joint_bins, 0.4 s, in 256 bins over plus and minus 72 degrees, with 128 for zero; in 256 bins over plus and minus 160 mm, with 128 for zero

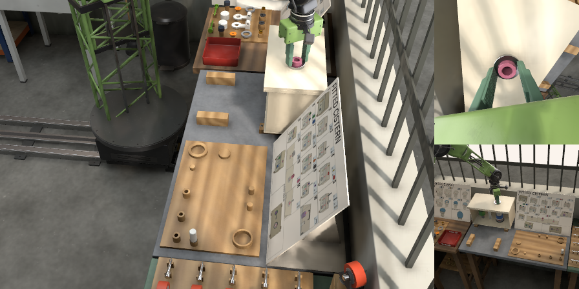R joints -10 48 95 0 37 22, 904 147 1014, 0 0 -100, -22 -98 0, 41. Torso joints 783. Base. Camera 1701 -682 1819, -58 40 -71, 58 82 -2

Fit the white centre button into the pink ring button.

129 125 126 128 133 127 102 128 128 128 128
